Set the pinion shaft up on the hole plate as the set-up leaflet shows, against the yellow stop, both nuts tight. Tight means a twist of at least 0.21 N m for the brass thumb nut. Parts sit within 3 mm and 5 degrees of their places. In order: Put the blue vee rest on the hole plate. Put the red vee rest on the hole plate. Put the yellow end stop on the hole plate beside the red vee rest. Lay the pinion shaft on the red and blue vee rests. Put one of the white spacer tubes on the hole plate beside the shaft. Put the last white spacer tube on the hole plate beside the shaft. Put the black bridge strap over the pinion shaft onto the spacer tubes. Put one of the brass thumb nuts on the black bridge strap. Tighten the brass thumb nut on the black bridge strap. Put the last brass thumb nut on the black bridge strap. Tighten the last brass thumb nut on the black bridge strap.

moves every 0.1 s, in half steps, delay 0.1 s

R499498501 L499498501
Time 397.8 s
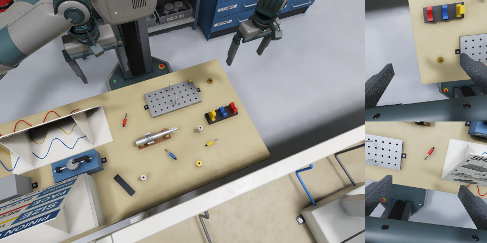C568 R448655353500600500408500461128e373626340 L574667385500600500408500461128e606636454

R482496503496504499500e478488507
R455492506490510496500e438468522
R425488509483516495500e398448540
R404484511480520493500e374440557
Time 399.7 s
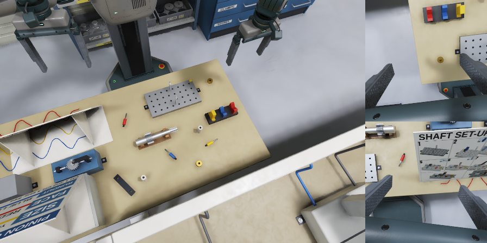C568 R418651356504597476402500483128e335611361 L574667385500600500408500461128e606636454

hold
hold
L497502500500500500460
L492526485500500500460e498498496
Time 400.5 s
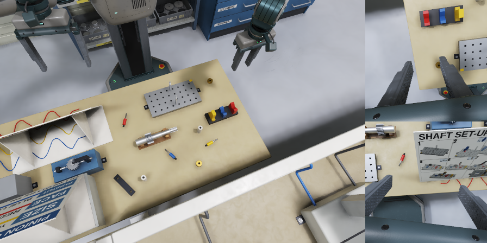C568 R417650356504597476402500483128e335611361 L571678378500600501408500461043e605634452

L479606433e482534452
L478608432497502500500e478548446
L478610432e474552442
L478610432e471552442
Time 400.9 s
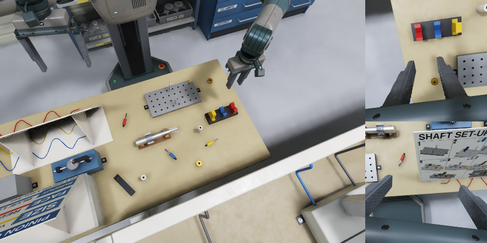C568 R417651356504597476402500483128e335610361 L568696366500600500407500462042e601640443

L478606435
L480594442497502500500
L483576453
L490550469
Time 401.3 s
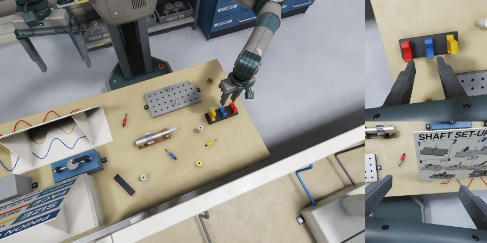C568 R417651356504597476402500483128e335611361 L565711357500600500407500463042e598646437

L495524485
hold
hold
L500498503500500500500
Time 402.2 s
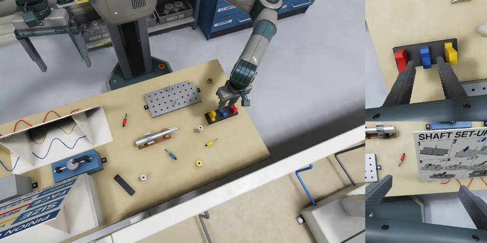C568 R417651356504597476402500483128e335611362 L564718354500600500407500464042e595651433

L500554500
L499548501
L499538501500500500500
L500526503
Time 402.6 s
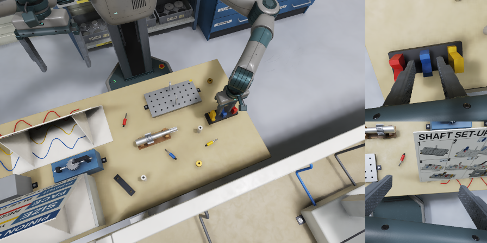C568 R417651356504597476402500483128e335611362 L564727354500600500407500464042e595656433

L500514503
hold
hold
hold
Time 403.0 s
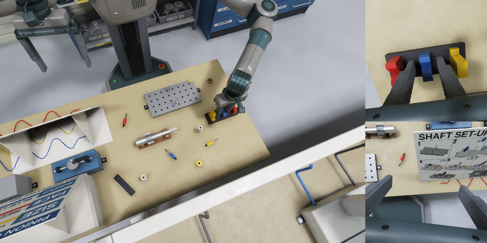C568 R417651356504597476402500483128e335611362 L564730354500600500407500464042e595657433

L499498501500500500460
L499498501500500500460
L499498501500500500476
hold
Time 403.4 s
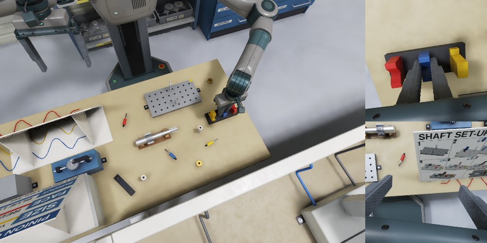C568 R417651356504597476402500483128e335611362 L564730354500600500407500464017e595657433

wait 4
L500496503
hold
hold
L500476503
L497454503
L489424509
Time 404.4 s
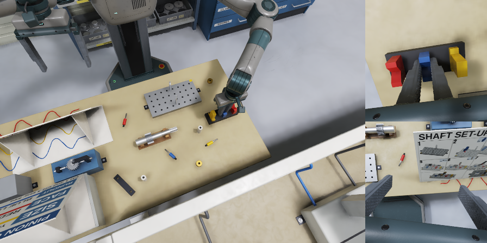C568 R417651356504597476402500483128e335611362 L564727354500600500407500464017e595655433

L474410520
L444426539
L414456560
L394482574
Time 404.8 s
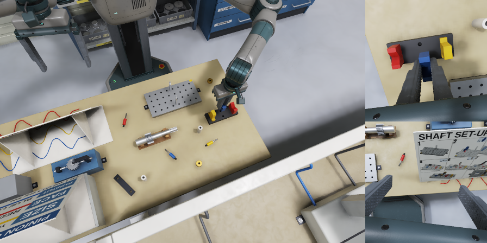C568 R417651356504597476402500483128e335611362 L557716359500600500407500464017e596650434

L384492579
L380496581501498501500e492500488
L379500582
L382504582
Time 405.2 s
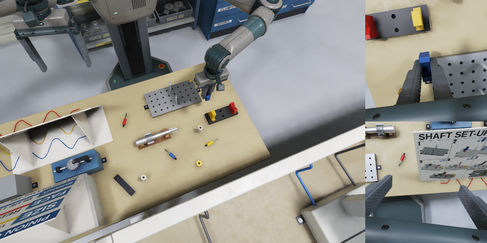C568 R417651356504597476402500483128e335611361 L538715371501600499407501463017e595650433

L388514577
L417536557
L450558536
L477552517
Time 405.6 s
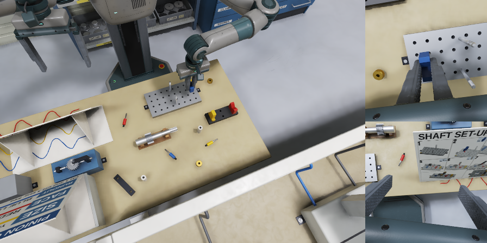C568 R417651356504597476402500483128e335611361 L523720381501600500407501463017e592654429

hold
hold
hold
hold
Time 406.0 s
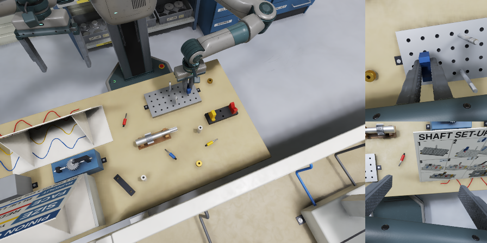C568 R417651356504597476402500483128e335611361 L522724382500600500407500463017e592656429

hold
L501510501
L503520500
L503526500
L501526501
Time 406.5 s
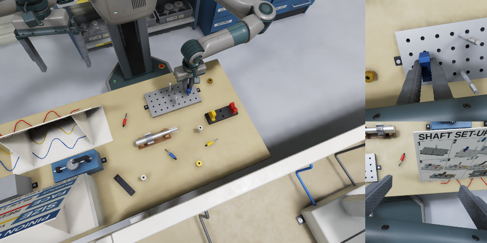C568 R417651356504597476402500483128e335611361 L522726382500600500407500463017e592658430

L501522501497500500500
L500520503
L500514503
hold
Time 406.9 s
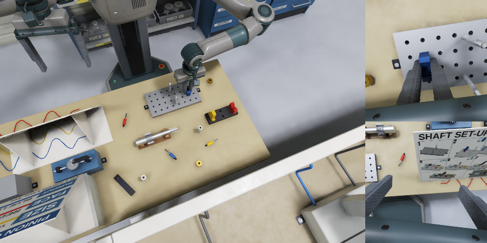C568 R417651356504597476402500483128e335611361 L522730382500600499407500463017e592660430

hold
hold
L500502503500500500517
hold
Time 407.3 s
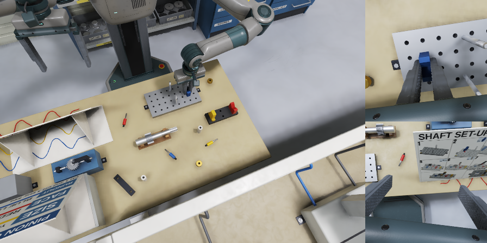C568 R417651356504597476402500483128e335611361 L522730382500600499407500463018e592660430

hold
hold
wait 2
L500462500
L506430500
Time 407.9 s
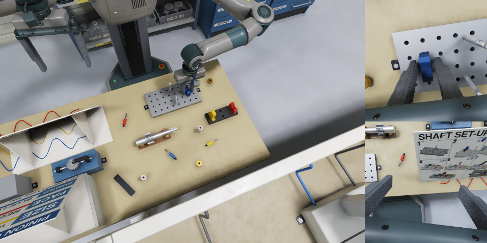C568 R417651356504597476402500483128e335611361 L522730382500600500407500463034e592660430

L529416488
L558428480
R500498503 L590452465
L611474457501500501508
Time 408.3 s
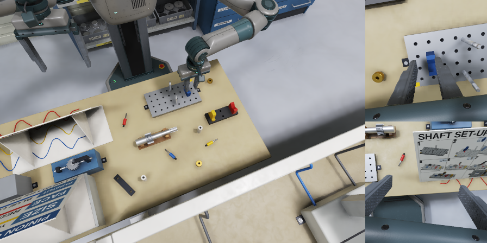C568 R417651356504597476402500483128e335611361 L530718378500600499407500463034e595653433

L620488452e525482538
L625492450500502500500
L625494450
L625494450
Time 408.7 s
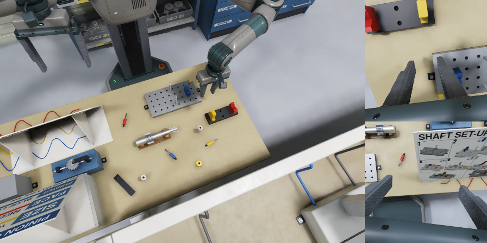C568 R417651356504597476402500483128e335611362 L550716370499600500407499464042e599650439

L627494450
L625494450
L611494457
L591496463
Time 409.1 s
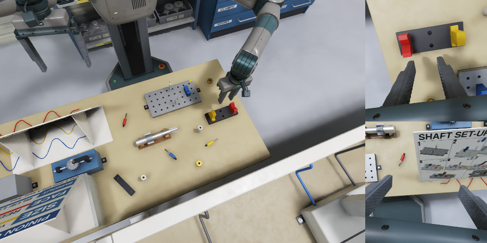C568 R417651356504597476402500483128e335611362 L570716362499600500407499464042e600650441

L560496478500500497500
hold
hold
hold
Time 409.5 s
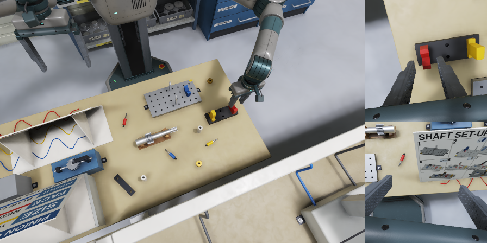C568 R417651356504597476402500483128e335611362 L577715359499600501407500464042e600649441

hold
L499520501499500499500
L499540501
L499556501499500499500
L499558501
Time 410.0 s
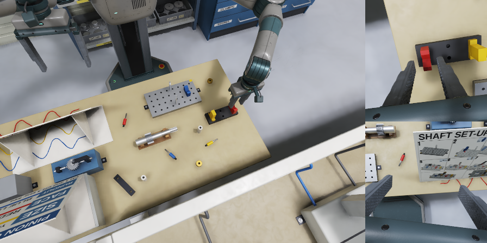C568 R417651356504597476402500483128e335611362 L577719359500600500407500464042e600652441

L499552501
L499546501
L499534501
L500522503
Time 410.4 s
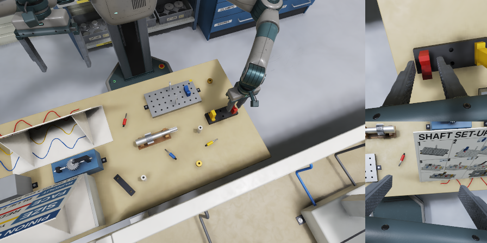C568 R417651356504597476402500483128e335611362 L577728359500600500407500464042e599656441

hold
hold
hold
L499498501500500500460
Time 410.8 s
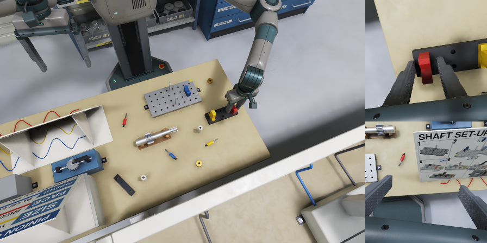C568 R417651356504597476402500483128e335611362 L577730359501600500407500464042e599656441

L500498500500500500460
L500498500500500500472
hold
hold
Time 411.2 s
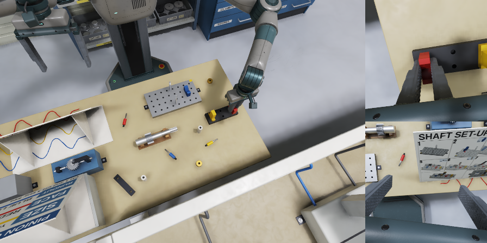C568 R417651356504597476402500483128e335611362 L577730359501600500407500464017e599656441

hold
L500478503
L499454501
L495418503
L485398505
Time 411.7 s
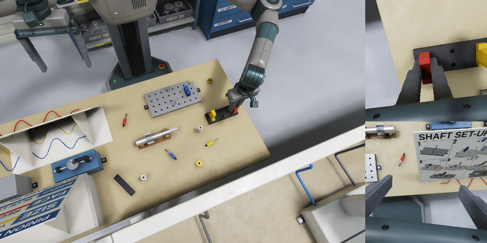C568 R417651356504597476402500483128e335611362 L577724359500600500407500464017e600654441

L451402510
L413424514e490460478
L382452518e484476470
L367470521e479484463
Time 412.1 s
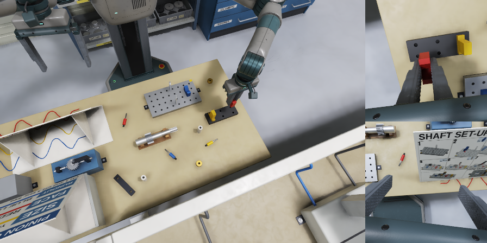C568 R417651356504597476402500483128e335611362 L566711360501600499407501464017e599647439

L360480523
L360484523500500503500
L358484524
L358484524
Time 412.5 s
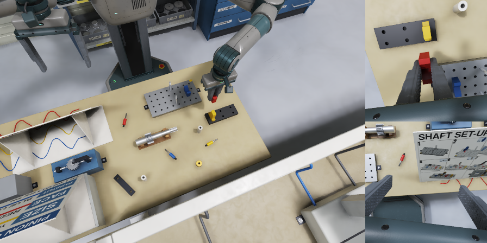C568 R417651356504597476402500483128e335611362 L543708363501600499407500464017e594646431

L357484523
L357486523
L357486523
L358488524
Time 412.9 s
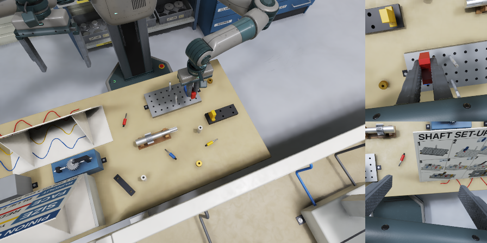C568 R417651356504597476402500483128e335611362 L520706367500600499407500464017e585645420

L361496524
L371512522
L401546519
L436576512
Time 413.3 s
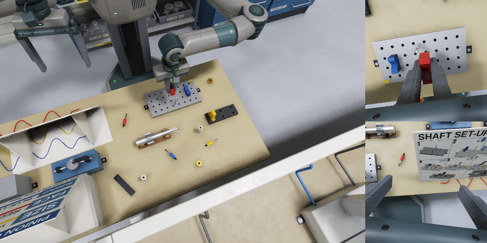C568 R417651356504597476402500483128e335611362 L498708370501600500407500464017e573647408

L469592507
L488590505
L497564503
hold
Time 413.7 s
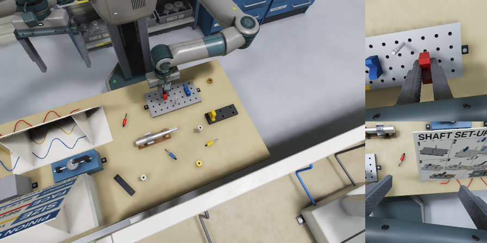C568 R417651356504597476402500483128e335611361 L494722370500600500407500464017e571656407

hold
hold
hold
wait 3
L503498503500498500500
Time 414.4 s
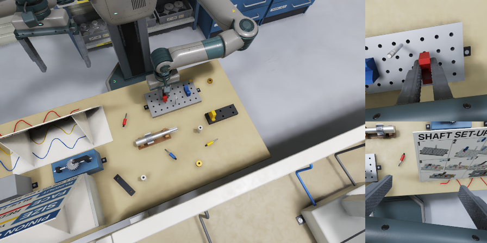C568 R417651356504597476402500483128e335611362 L494724370500600500407500464017e571657407

hold
hold
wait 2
L502508504
L502518504
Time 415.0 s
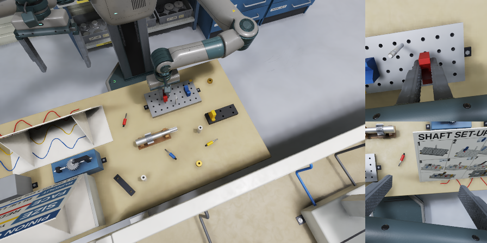C568 R417651356504597476402500483128e335611362 L495724370500600500407500463017e571657407

L502524504
L500522503
L500520503
L500518503
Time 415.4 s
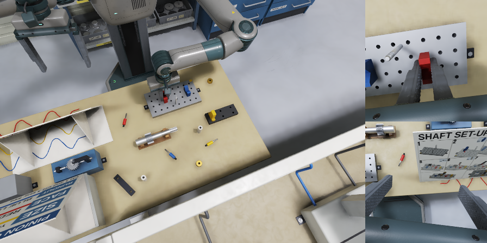C568 R417651356504597476402500483128e335611362 L495728370500600500407500463017e571660408

L500514503
hold
hold
hold
L501500501500500500517
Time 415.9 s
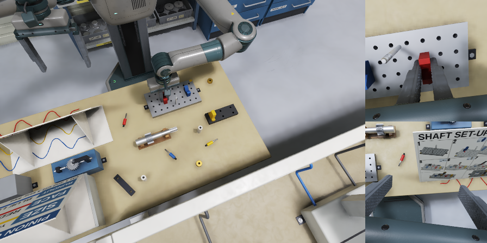C568 R417651356504597476402500483128e335611362 L494730370500600500407500463017e571661408

hold
hold
hold
hold
